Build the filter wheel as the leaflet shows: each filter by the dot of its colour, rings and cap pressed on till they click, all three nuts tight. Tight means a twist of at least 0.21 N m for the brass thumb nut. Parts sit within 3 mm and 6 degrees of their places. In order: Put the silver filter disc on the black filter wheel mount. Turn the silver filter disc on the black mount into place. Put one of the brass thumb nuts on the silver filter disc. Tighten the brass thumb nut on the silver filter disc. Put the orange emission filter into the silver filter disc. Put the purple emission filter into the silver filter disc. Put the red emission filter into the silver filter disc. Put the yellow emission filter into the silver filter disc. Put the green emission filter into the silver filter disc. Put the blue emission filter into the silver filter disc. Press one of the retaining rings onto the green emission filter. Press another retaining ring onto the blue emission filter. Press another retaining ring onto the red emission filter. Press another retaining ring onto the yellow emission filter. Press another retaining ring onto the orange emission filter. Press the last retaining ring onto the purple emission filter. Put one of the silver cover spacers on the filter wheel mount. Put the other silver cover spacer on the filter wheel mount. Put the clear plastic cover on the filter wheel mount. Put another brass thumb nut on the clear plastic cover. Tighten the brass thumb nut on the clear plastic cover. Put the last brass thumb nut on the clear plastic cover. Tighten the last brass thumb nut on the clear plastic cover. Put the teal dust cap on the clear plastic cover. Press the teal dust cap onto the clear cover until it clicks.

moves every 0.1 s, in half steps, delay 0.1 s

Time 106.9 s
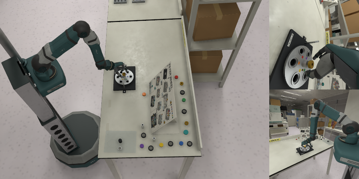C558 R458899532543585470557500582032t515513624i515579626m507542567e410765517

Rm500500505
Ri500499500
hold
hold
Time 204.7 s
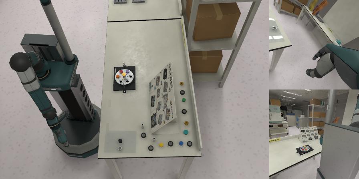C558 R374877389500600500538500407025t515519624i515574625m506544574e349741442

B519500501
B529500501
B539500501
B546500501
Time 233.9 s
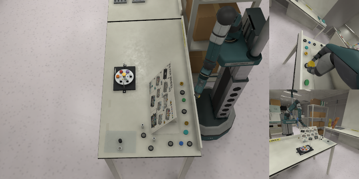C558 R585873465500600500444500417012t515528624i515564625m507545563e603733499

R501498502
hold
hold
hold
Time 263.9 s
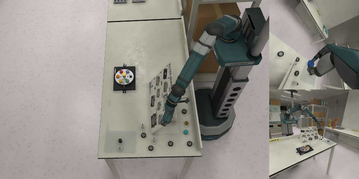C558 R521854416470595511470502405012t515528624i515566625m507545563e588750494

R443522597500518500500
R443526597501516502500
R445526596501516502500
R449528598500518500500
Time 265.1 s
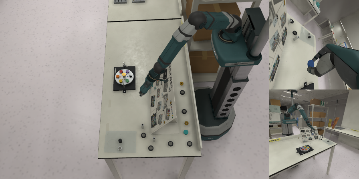C558 R493872474476595521437502422012t515528624i515566625m507545563e570752513

R456540599501518502500
R458542598501518502500
R458540598501518502500
R459542597501518502500
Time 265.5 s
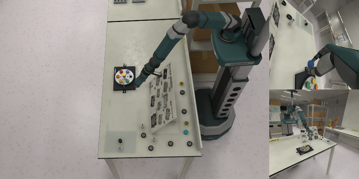C558 R484881497480595525426502433012t514528624i515566625m507545563e562759524

R459544597499518503500
R461544596499518503500
R460544594499518503500
R461548592501516502500
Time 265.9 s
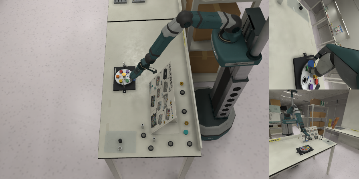C558 R477889514482595527419501442012t514528624i515566625m507545563e557766531

R467550582501514502500
R479534550
R493512520
hold
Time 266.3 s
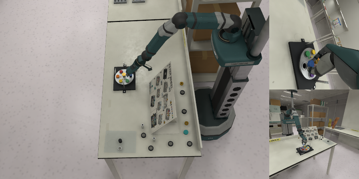C558 R470899530484595528413500450012t514528624i515566625m507545563e553776538

R503498501500500500500
hold
hold
hold
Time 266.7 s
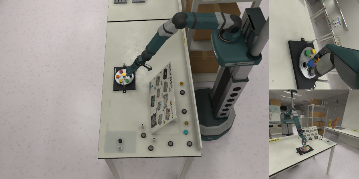C558 R470899531484594529413500450012t514528624i515566625m507545563e553776538

R500514500
R498526501
R498528501
R500518500
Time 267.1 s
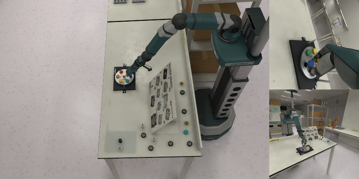C558 R470902531484594529413500450012t514528624i515566625m507545563e552778538

R502512499
R503506496
R502504499
R504502503
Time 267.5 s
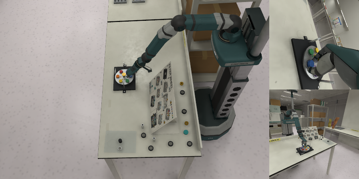C558 R470905530484594529413500450012t514528624i515566625m507545563e552781538

R500502504500502500500
R497500504
R496502500
R496502497500500500500
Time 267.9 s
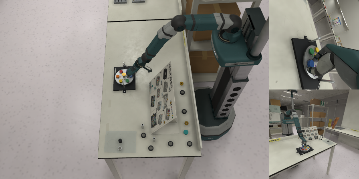C558 R470905531484594529413500451012t514528624i515566625m507545563e552781539

R500502496
R503502496
R502504499
R501504502
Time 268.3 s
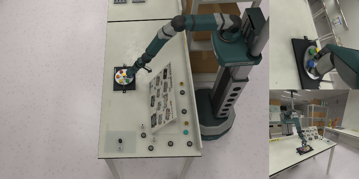C558 R470905530484595528413500451012t514528624i515565625m507545563e552782538

Rt501507499i501492498
hold
hold
Rt501504499i501496499
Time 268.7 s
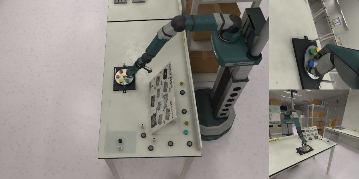C558 R470906530484594528413500451013t514528624i515565625m507545563e552782538

Rt500500499i501500500
Rt500498500i500502500
Rt500497500i500503500
R498502501
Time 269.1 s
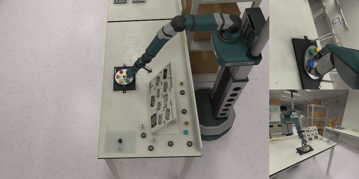C558 R470906530484594528413500451014t514526624i515566625m507545563e552782538

Rt500498500i500502500
Rt500499500i500502500
hold
Ri500503501
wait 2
R507460508i499504500
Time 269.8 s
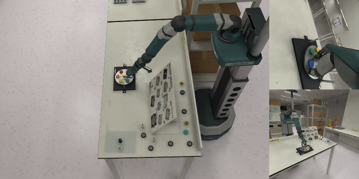C558 R470906531484594528413500451017t514524624i515568625m507545563e552782538

R518424520500504500500t500499500i499505500
R541432546498508501500t501498500i500502500m500499503
R562468569498512501500t501497500i500502500m500500506
R572496582498516501500m500500507
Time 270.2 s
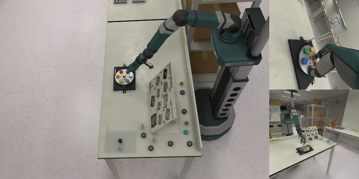C558 R475895535484594529412499453020t514523624i515572625m507544563e554770541

R573510583498518501500t500497500i500502500m500500506
R575514584498518501500m500500505
R576512586499518503500t500497500i500502500m500499504
R579512582498518501500
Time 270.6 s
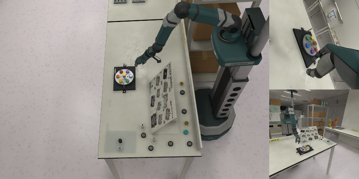C558 R490896551486595529407497464024t515520624i515574625m507544571e556764549

R583512573500518500500t500497500i500502500
R591510555499514498500
R600506530498510496500i500502500
R602500495500502496500
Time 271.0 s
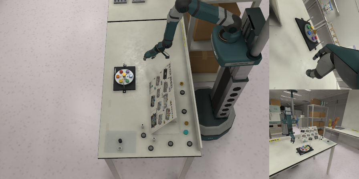C558 R509898565489595529403496476027t514518624i515576625m507543574e558761558

R595496462501492493500
R584494436500484491500
R574492423500480491500
R570490414500476491500
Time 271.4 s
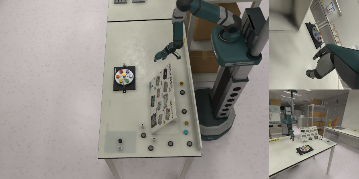C558 R529897558492595529404500472028t514517624i515577625m507543574e559758554

R568490411501474488500
R567490409501472490500
R566490407501470490500
R568492406501468493500
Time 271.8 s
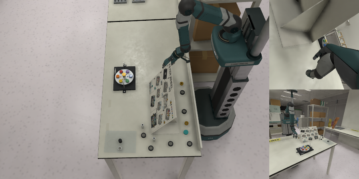C558 R544895538492596528412507452028t514517624i515577625m507543574e562753537

R567494405499468494500
R563498402497468495500
R560504401495470498500
R555516400488478502500
